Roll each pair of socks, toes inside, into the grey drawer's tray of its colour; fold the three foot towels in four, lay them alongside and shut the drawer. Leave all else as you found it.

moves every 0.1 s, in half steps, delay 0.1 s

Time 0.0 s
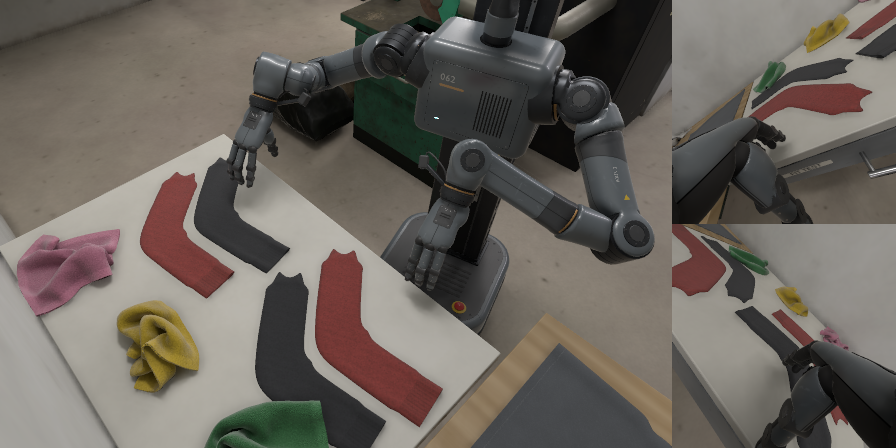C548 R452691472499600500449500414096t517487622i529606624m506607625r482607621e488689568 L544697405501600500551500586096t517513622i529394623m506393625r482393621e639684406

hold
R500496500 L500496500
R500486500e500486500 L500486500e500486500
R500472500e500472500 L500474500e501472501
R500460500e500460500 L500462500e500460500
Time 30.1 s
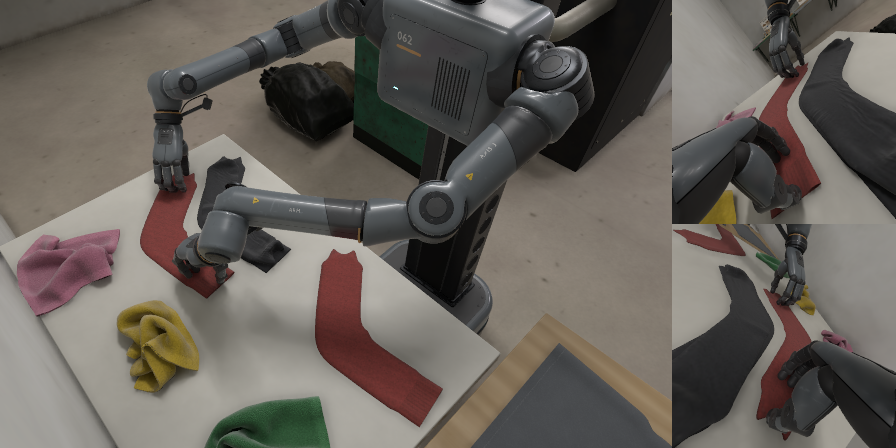C548 R402702473500600499495499400042t517518624i526576625m506576625r485576621e471652552 L432704402500600500579500439042t517482624i526424625m506423625r485425621e538644387

R500504503t503536488i498480495m500490497 Lt504465487i498521494m500512497r500504500
Rt503528490i499482496m500490498r500495500 Lt502480492i499513496r500505500
Rt501512496i499491498m500493499r500495500 Lt500498501i500504500m500505500r501506500
Rt500498502i500497500m500496500r501494500 Lt499505504i500502501m500501502r501506500
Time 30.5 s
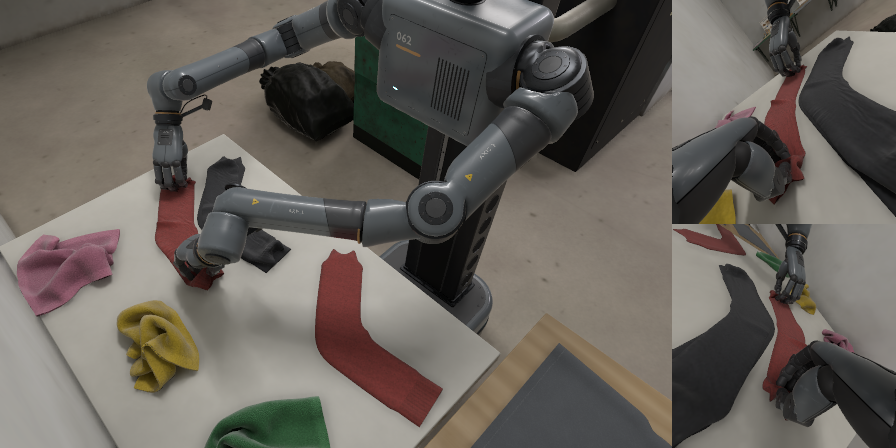C548 R402702473500600499495499400001t519547616i525561622m506567622r485570621e471652552 L432704402500600500579500439000t519453616i525438622m506435622r485431621e538644387

Rt499495503i500498500m500498501r501494500 Lt499507504i500501501
Rt499492504i500499501m500500501r500495500 Lt499510504i500499501m500499502r500501500
R500500500t499492504i500501501m500500501r500496500 Lt499514503i500495501m500498501r500498500
Rt499492503i500502501m500500501r500497500 L500500500t499515503i501494501m500497501r500496500
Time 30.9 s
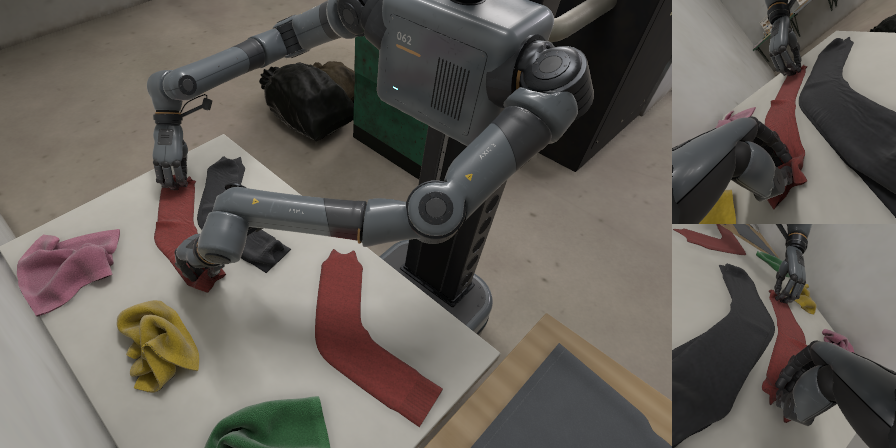C548 R402702473500600500495500400002t518543619i525559623m506564623r486563621e471652552 L432704402500600500579500439005t518459620i525439623m506436624r486436621e538644387

Rt500494502r500497500 Lt499513503i501494502m500497501
Ri500502501 Lt500510502i500495502m500497501
Rt500497501i500502501 Lt500501501i500500501m500501501r500502500
Rt500496501i500502501m500501501r500501500 Lt501492498i500502499m500502499r501506500
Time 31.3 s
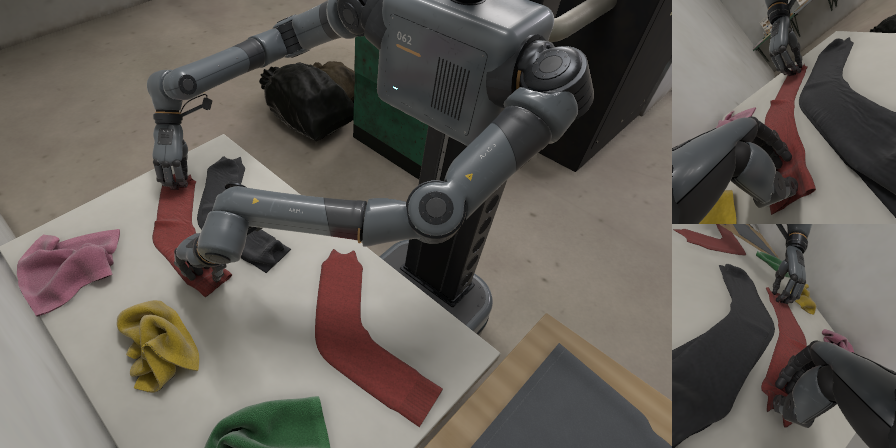C548 R402702473500600500495500400010t517536622i525561623m506564624r486559621e471652552 L432704402500600500579500439024t517474624i525433625m506433625r486433621e538644387

Rt499495501i500503501r500504500 Lt501485497i500506498m500504499
Rt499494501i500504501r499506500 Lt501484496i499507498m500504498r500505500
Rt500497501i500502501r500502500 Lt501483495i499509498m500505499
Rt500505499i500498500m500499500r500496500 Lt503477489i499514495m500508497
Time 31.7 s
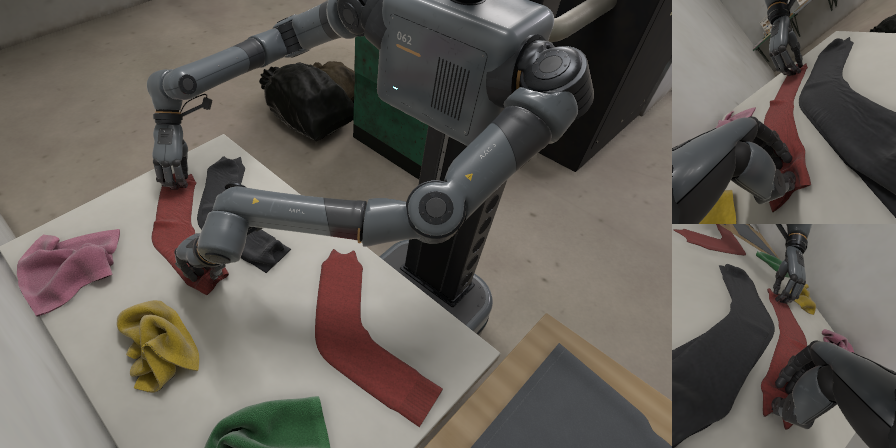C548 R402702473500600500495500400015t517532623i525562624m506564624r486562621e471652552 L432704402500600500579500439009t518463621i525438624m506436624r486438621e538644387

Rt501514496i499493498m500497499 Lt503480490i499513495m500508497r500501500
Rt502519494i499491497m500495498 Lt502486494i499510496m500505498r500502500
Rt503521492i499488496m500493498 Lt503483492i499513495m500506498
Rt504524488i499485494m500492497 Lr500502500
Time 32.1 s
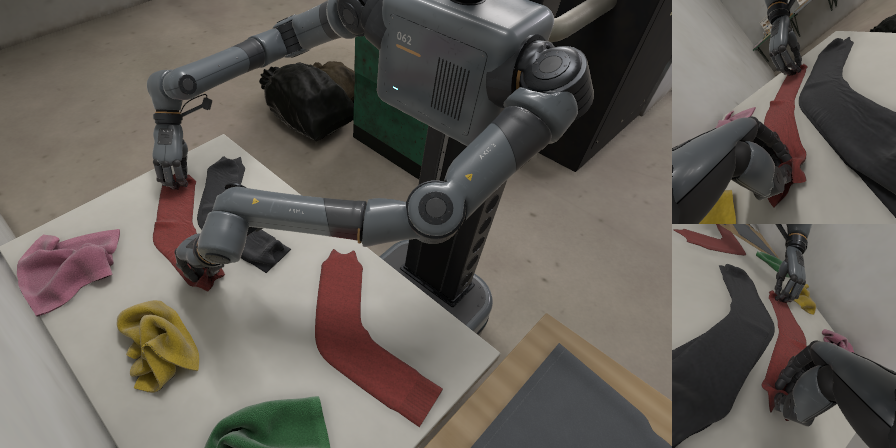C548 R402702473500600500495500400001t518542620i524557623m506562623r486559621e471652552 L432704402500600500579500439000t518455619i525440623m506440623r486440621e538644387

Rt504526486i499483493m500492497r500498500 Lt504477488i499517493m500509497r500502500
Rt504527485i498482492m500492497 Lt504475486i498519492m500509497
Ri498481491r500497500
Rt506526485i498480491m500492497 Lt504475485i498520492m500510496r500502500
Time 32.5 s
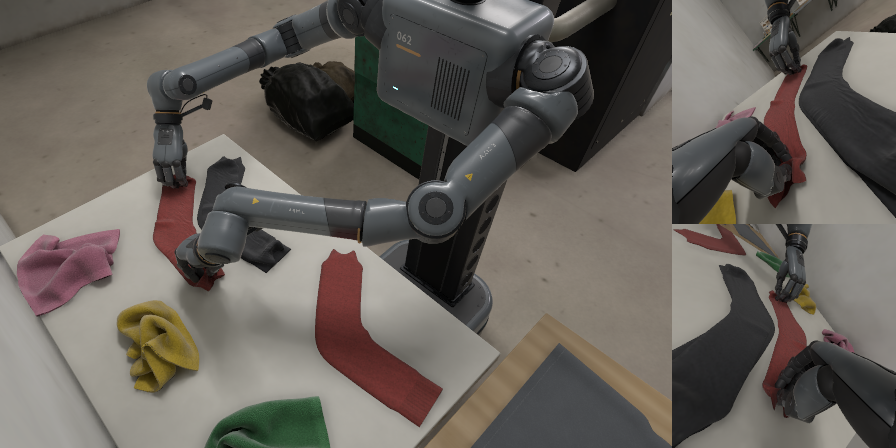C548 R402702473500600500495500400000t516546619i524558623m506558622r487557621e471652552 L432704402500600500579500439000t518454619i525440623m506441623r487443621e538644387

Rm500491497r500498500 Lt504474485i498521492
hold
Rt506526485i498480491r500499500 Lt505473485i498521491m500511496r500501500
Ri498479491m500491496r500499500 Lr500501500
Lt505473484i498522490r500502500
Rt506527484m500490496r500498499 Lt505472484m500512495
Ri498479490
hold
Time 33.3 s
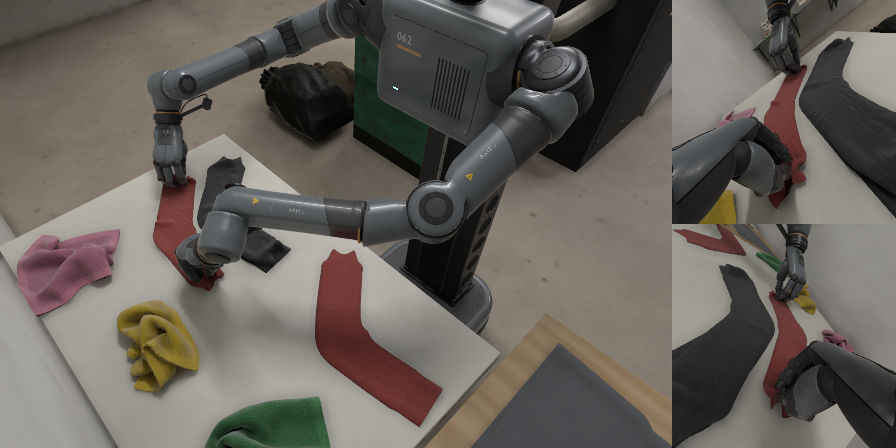C548 R402702473500600500495500400000t516546620i524556624m506557623r487553621e471652552 L432704402500600500579500439000t517454620i525440624m506441625r487446621e538644387

Rt506528484m500490496r500499500
R500500500 L500500500i498523490m500513494
R501492499 L500492500r500501500
R501482496 L501480501
R501470496i498478490m500489495 L500470503
R503462494 L500464503t506471483e503484486
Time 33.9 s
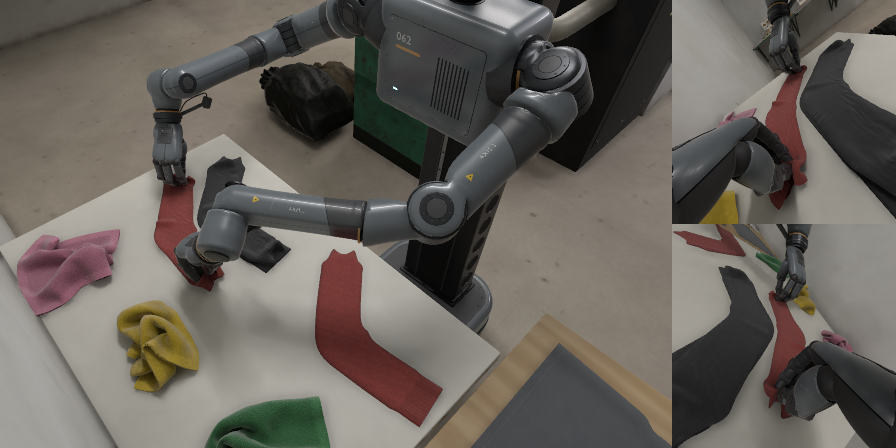C548 R402701473500600500495500400000t516547620i524557624m506557624r487552621e471651552 L432702402500600500579500439000t517454620i525441624m506442625r487447621e538644386

R503462494500502500500 L501462504
R503464494t507529483r500499500 L500464503
R504472496 L500472503
R503480497m500489495 L500478503
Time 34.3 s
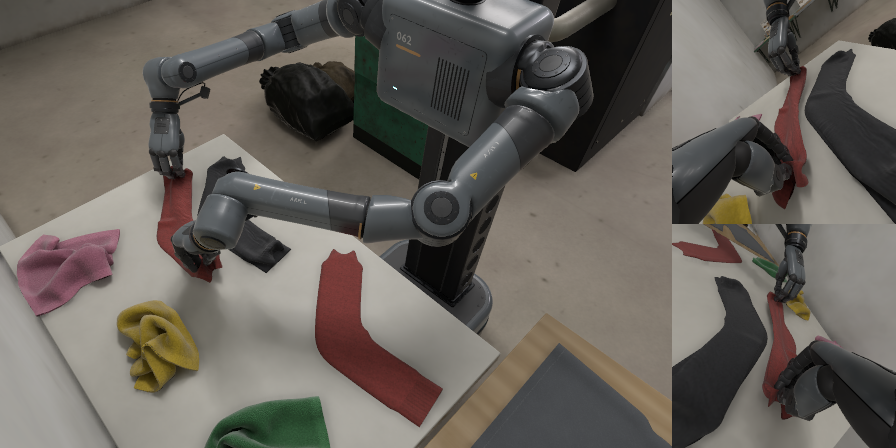C548 R403693472500600500494500400000t515546620i524556624m506557624r487552621e470649553 L432695403500600499579500439000t517454620i525441625m506441625r487447621e539641383

R501488499
Ri498478489
hold
hold
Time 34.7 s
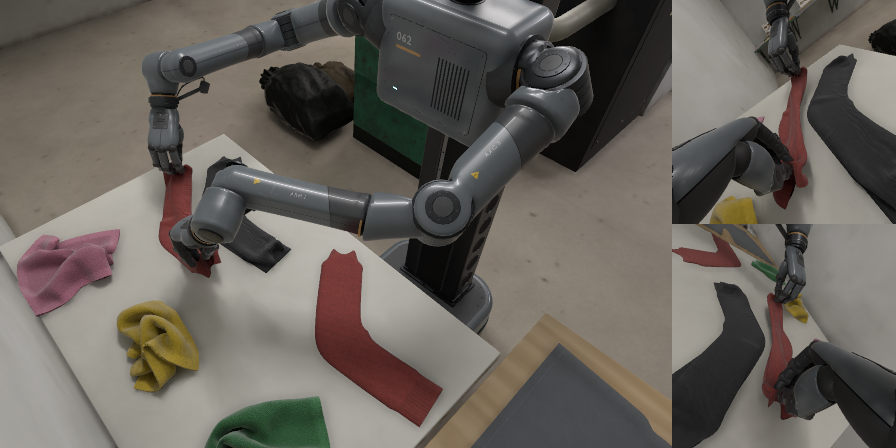C548 R404690471500600500494500400000t516547620i524556624m506557624r487552621e469648553 L432692403500600500579500439000t517454620i525441625m506441625r487447621e539640383

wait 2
R506482494 L506480494
R510462487 L513460487
R518446482 L520444480
R524440476e492478506 L524440476
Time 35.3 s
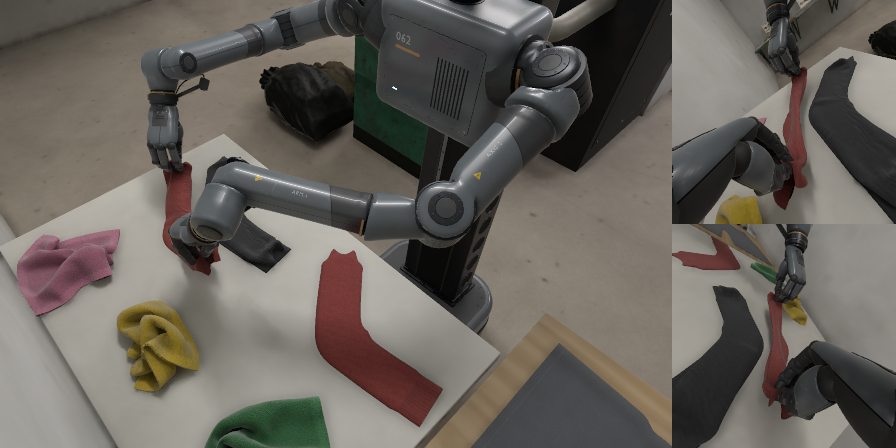C548 R404686470500600500494500400000t516547620i524556624m506557624r487552621e469647554 L433688402500600500579500439000t517454620i525441625m506441625r487447621e540639380

R527446473 L527446473
R530460470 L530460470
R532476467 L532478467
R535488465 L535488465
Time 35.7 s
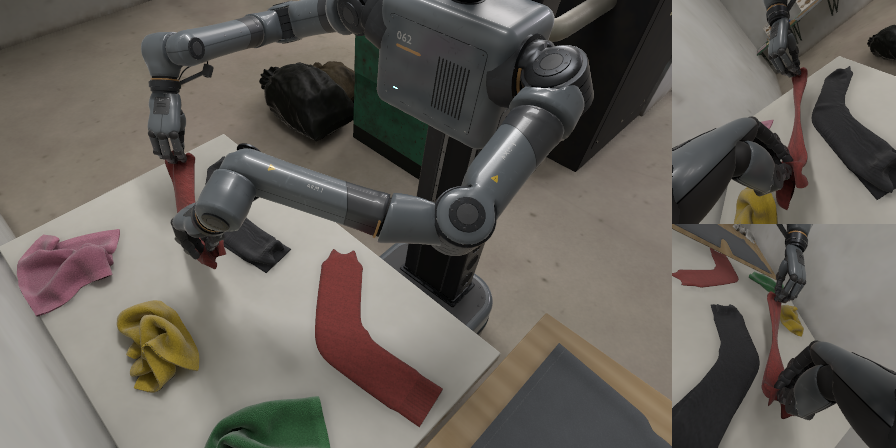C548 R410675464500600500494500400000t516547620i524556624m506557624r487551621e467643554 L439677396500600500579500439000t517454620i525441625m506441625r487447621e545636374

R541494459 L541496459
R547494453 L547496453
R551494449 L551494449
R555494445 L555496445e552498470
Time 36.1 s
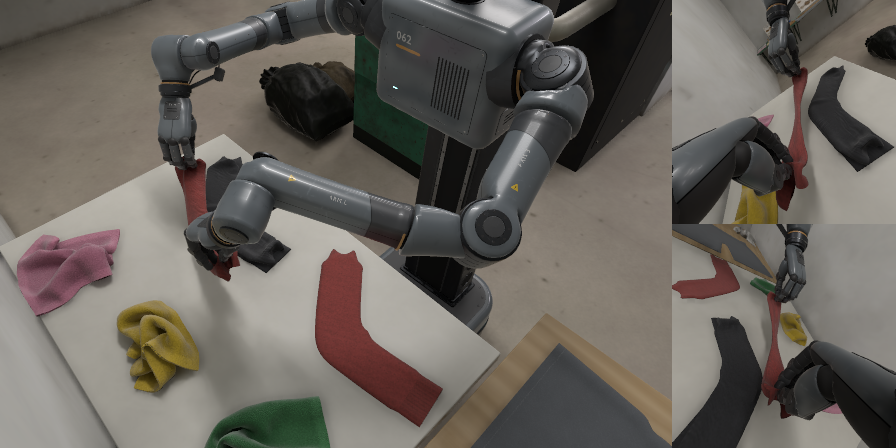C548 R419673456500600500494500400000t516547620i524556624m506557624r487551621e466644553 L448675387500600500579500439000t517454620i525441625m506441625r487447621e554637369

R559496440 L558496442e556496472
R562496438 L561498439e558498476
R563496436 L562498435
R565496435 L566498433
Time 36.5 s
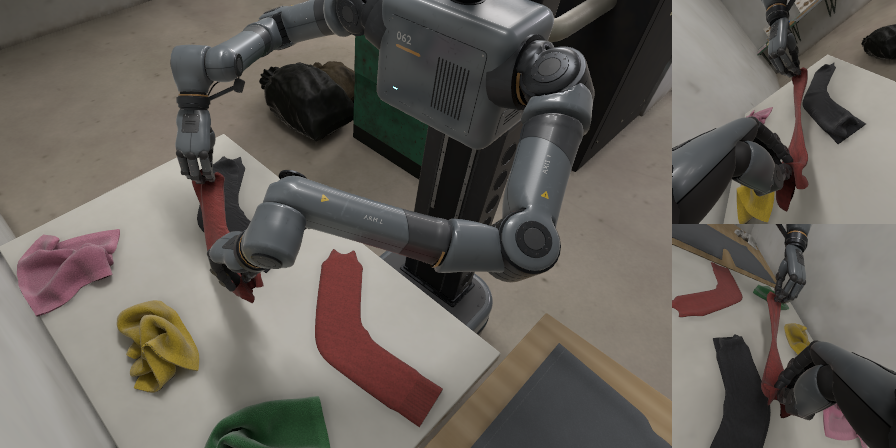C548 R431672443500600500494500400000t516547620i524556624m506557624r487551621e463645548 L460674375500600500580500439000t517454620i525441625m506441625r487447621e566637363

R568496432499498499500 L566496433
R569496433 L566498433
R568496435 L566498433
R566496433 L568498435
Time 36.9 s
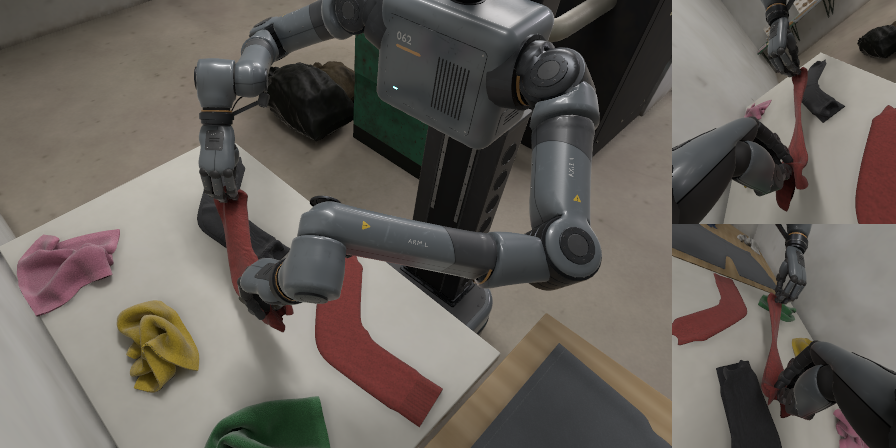C548 R446672428500600500495500400000t516547620i524556624m506557624r487551621e458648538 L474673360500600500580500439000t517454620i525441625m506441625r487447621e579637359

R565498435 L565498438
R565498438 L562498438
R561498442 L559498440e540484494
R556498446 L556500446
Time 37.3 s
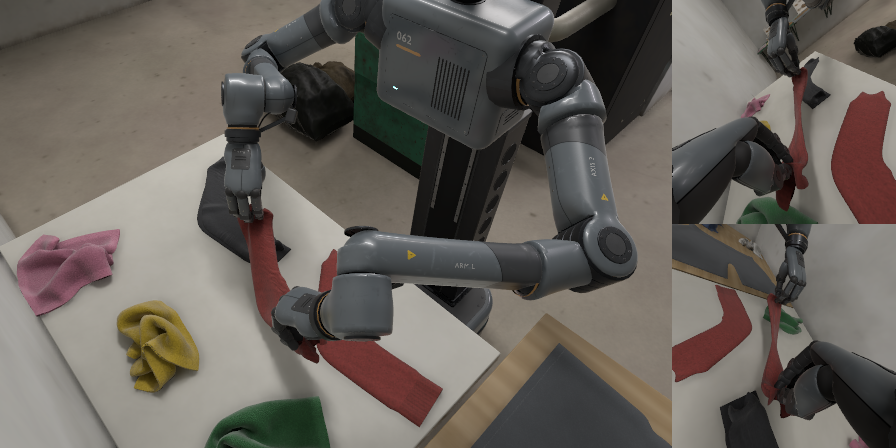C548 R460671414500600500494500400000t516547620i524556624m506557624r487551621e455653524 L489673346500600500579500439000t517454620i525441625m506441625r487447621e589635358

R552498450 L552500450
R548498457 L547500456
R528500474 L528498474
R510500493
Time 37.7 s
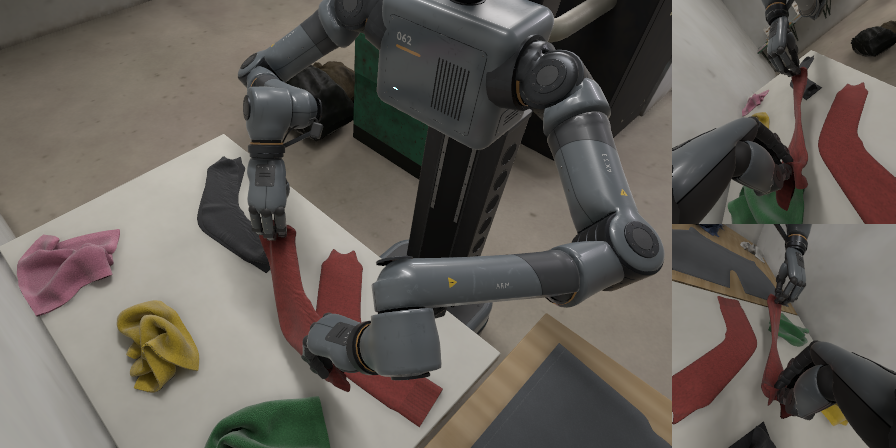C548 R471671403500600500494500400000t516547620i524556624m506557624r487551621e454656510 L500673335499600500579501439000t517454620i525441625m506441625r487447621e596633357

hold
hold
hold
hold
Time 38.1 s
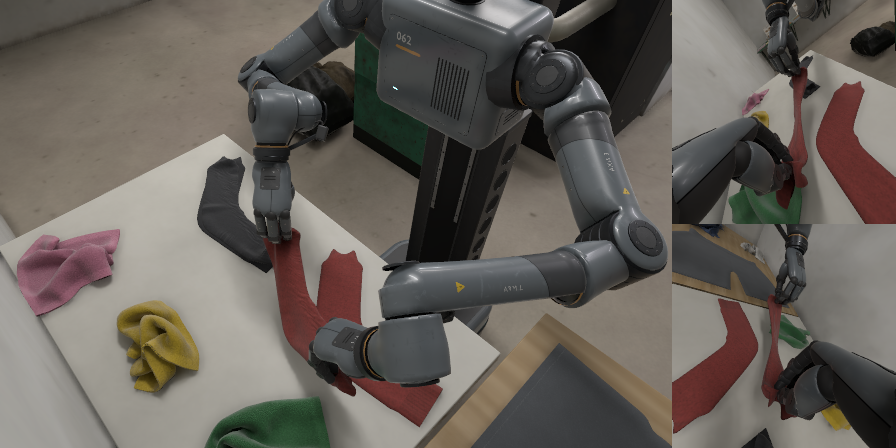C548 R472671402501600500494500400000t516547620i524556624m506557624r487551621e454656509 L501673335500600500579500439000t517454620i525441625m506441625r487447621e597633357

R503500497 L503500497
R516500487 L516500487
R528498474 L530500476
R532498473 L532500473
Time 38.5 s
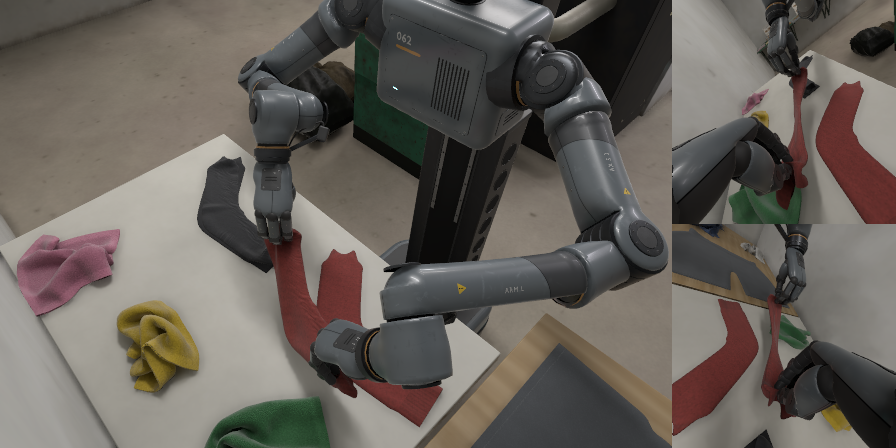C548 R474671401501600500494500400000t516547620i524556624m506557624r487551621e455657507 L502673333500600500579500439000t517454620i525441625m506441625r487447621e597633357

R528500477 L528502477
R521506490499500501500 L523506489
R517514500 L517512500
R518524507 L517522508
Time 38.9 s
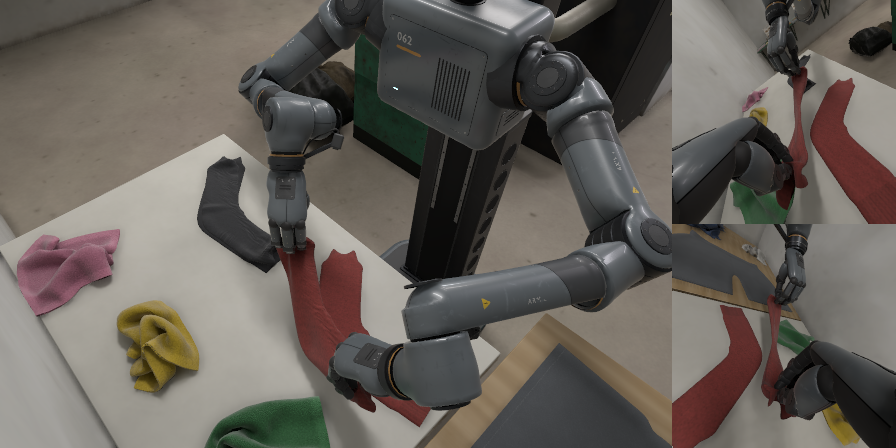C548 R480671396500600500494500400000t516547620i524556624m506557624r487551621e456658501 L509673329500600500580500439000t517454620i525441625m506441625r487447621e601632358

R521530510 L518530510
R523534511 L523536511
R523536514 L524536513
R528534520 L530534515
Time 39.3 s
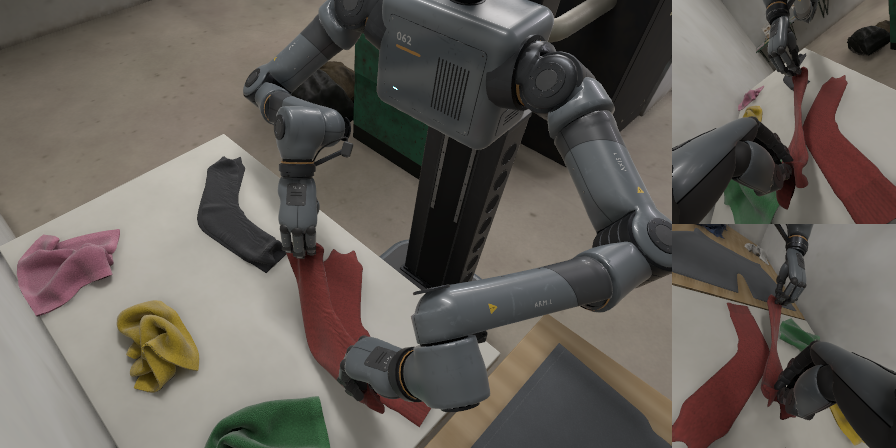C548 R484677398500600499494499400000t516547620i524556624m506557624r487551621e458661504 L513680331500600500580500439000t517454620i525441625m506441625r487447621e605634359

R535532524 L537532514e540496511
R544532527 L548532514
R548532528 L555534515
R548532531 L554534517
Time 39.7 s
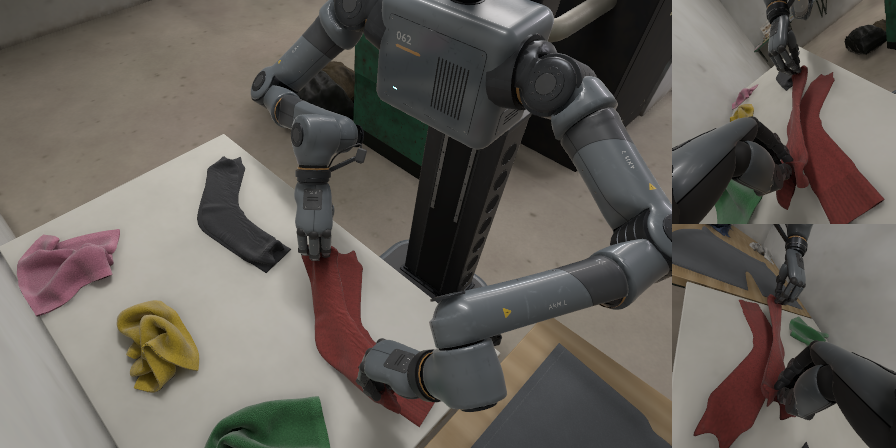C548 R491685403500600499494499400000t516547620i524556624m506557624r487551621e462664508 L521687334500600500579500439000t517454620i525441625m506441625r487447621e614634362

R545532528 L550532515
R535530521501500499500 L538530510
R527526513 L525528508
R514526503 L511526506
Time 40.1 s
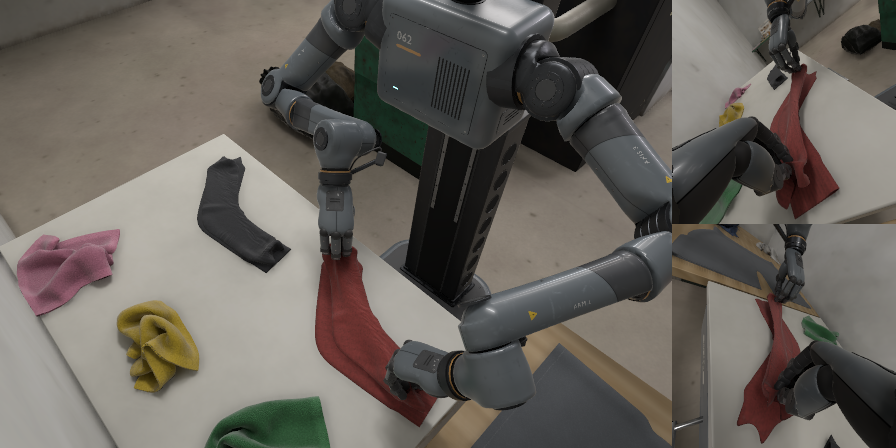C548 R501692409500600500494500400000t516547620i524556624m506557624r487552621e466668513 L531694337500600500580500439000t517454620i525441625m506441625r487447621e623633365

R507524496 L500524503
R501522493 L494522503
R499520490 L493518504
R496516490 L492514506
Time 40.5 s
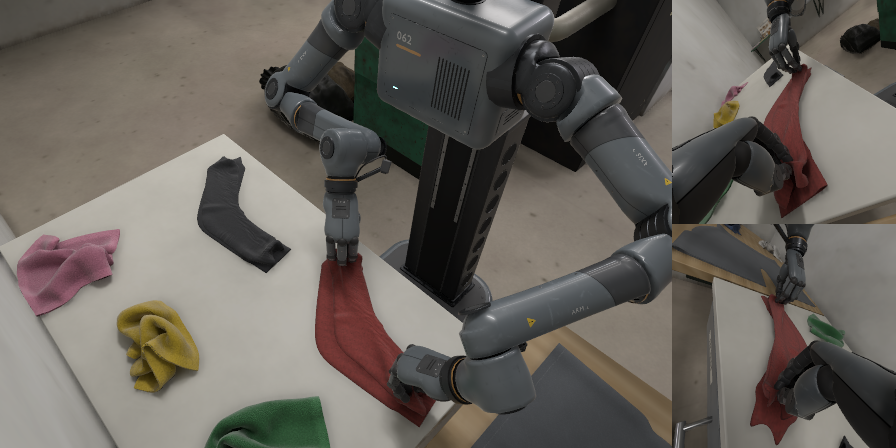C548 R503697408500600500494500400000t516547620i524556624m506557624r487551621e468669513 L532699338500600500580500439000t517454620i525441625m506441625r487447621e623635366

R497510492 L492510506
R499504496 L496506504
R499502499
hold
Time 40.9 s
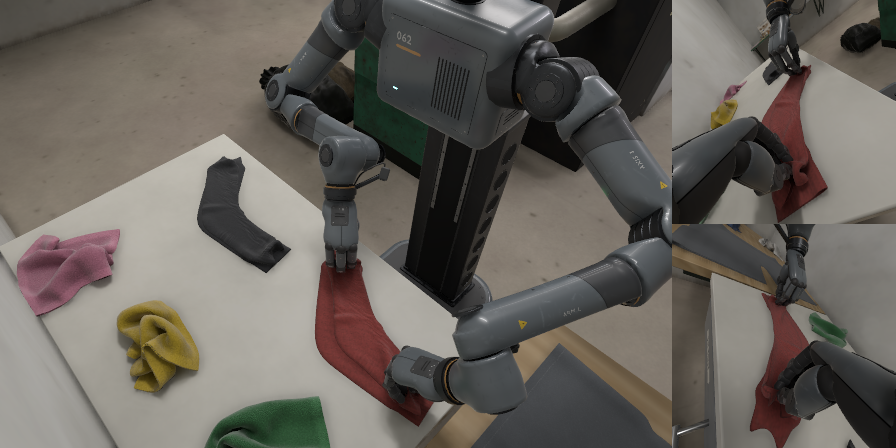C548 R502700406500600500494500400000t516547620i524556624m506557624r487551621e468670512 L531702339500600500580500439000t517454620i525441625m506441625r487447621e622637366

R500500500
hold
Rt505520490i499484493m500492497r500502500 Lt504480490i499518493m500510496r500499500
Rt502502499i500495498m500498499r500505500 L501500499t501498499i499508497m500504498r500495500
Rt501489503i500502500m500502501r499508500 Lt500511503i500501500m500499500r499493500
Rt501487503i500503500 Lt500513503i500499500
Rt502487503i500503500m500502500 Lt500513503i500499500
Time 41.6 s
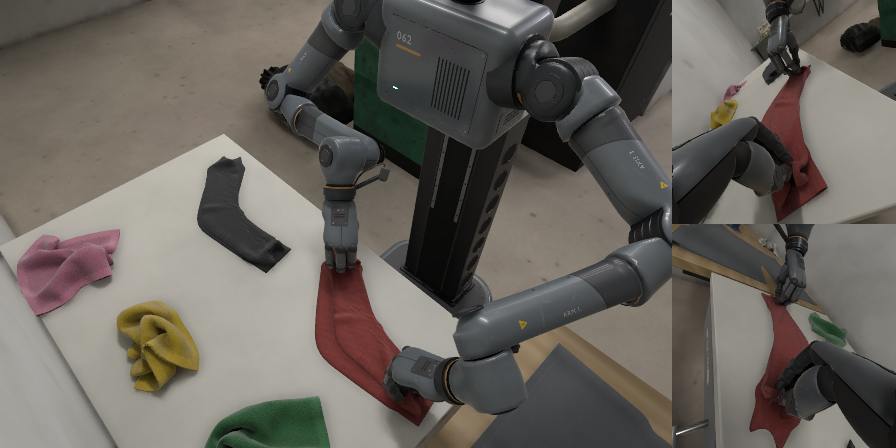C548 R502700406500600500494500400000t515544621i524557625m506558624r487556621e468670512 L531702339500600500580500439000t517456621i525441624m506442625r487443621e622637366

Ri500503500m500502500r500502500 Li500497500m500498500r500498500
R500500503t500494500i500505500m500505500r500505500 Lt500506500i500496500m500495500r500495500
Rt500497500 Lt500503500m500496500
L500500500i500497500
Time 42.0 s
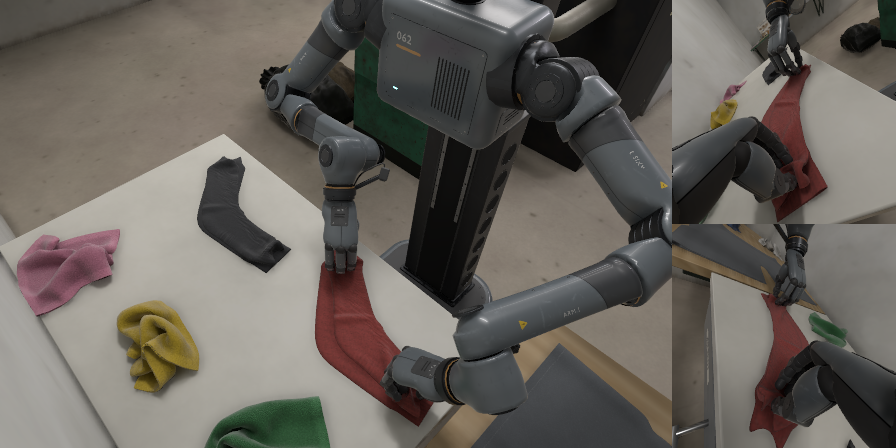C548 R502700406500600500494500400013t517531624i525561624m506561624r486561621e468670513 L531702339500600500580500439013t517469624i525439624m506439625r486439621e622637366

Rt500498500i500503500m500502500r500502500 Lt500501500i500498500m500498500r500498500
R500502500t500496500i500505500m500505500r500505500 L500502500t500504500i500495500m500495500r500496500
Rt500496500
hold
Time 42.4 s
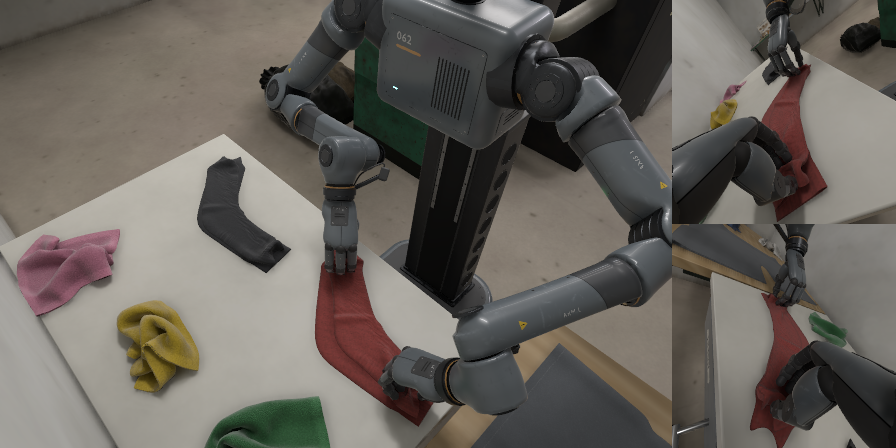C548 R502700407500600500494500400022t517528624i525566624m506566625r486566621e468670513 L531702339500600500579500439022t517472624i525434625m506434625r486434621e622637366

R500500503m500501500r500501500
hold
Rt500497500i500502500m500502500r500502500 Lt500502500i500498500m500498500r500498500
Rt500495500i500504500m500504500r500504500 L503500500t500505500i500496500m500496500r500495500
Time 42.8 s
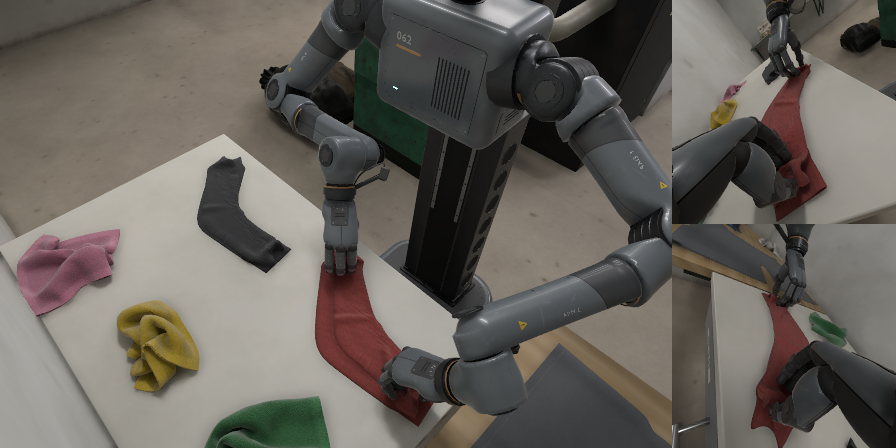C548 R502700407500600500494500400026t517526624i525568624m506568625r485569621e469670513 L531702339500600500580500439026t516474624i525432625m506432625r486432621e622637366

Lm500496500
Li500497500
hold
hold
Rt500498500i500502500m500502500r500502500 Lt500502500i500498500m500498500r500498500
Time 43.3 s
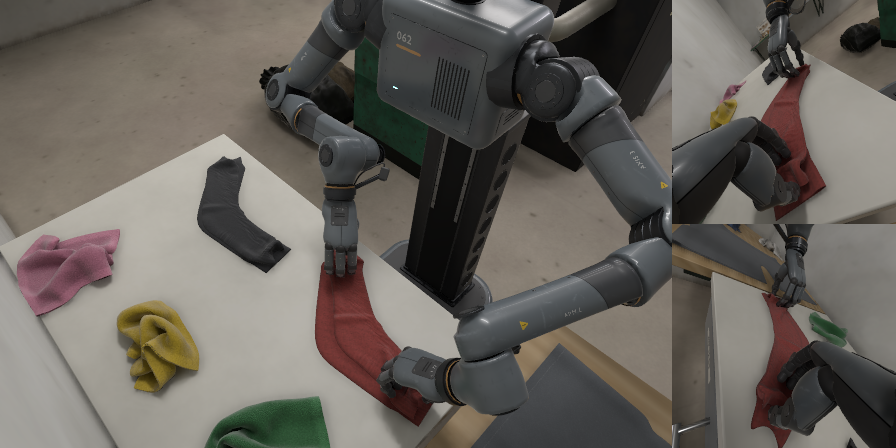C548 R502700407500600500494500400035t517521624i526572624m506572625r485573621e469670513 L531702339500600500580500439035t516479624i526427625m506428625r485427621e622637366

Rt500495500i500505500m500505500r500505500 Lt500504500i500496500m500495500r500496500
R500500503t500496500 L501500499m500496500
hold
L500500500i500499500
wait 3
R500492500 L500488500
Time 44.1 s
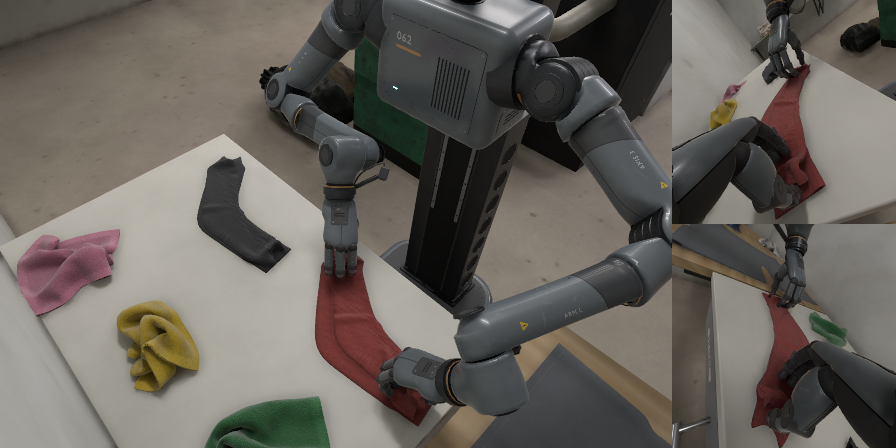C548 R502700407500600500494500400043t517517624i526577624m506577625r485577621e469670513 L531702338500600500580500439043t516483624i526424625m506423625r485423621e622637366

R500482503 L500476500
R500474503 L500466500
R500470506 L500462500
R501474507 L500462500
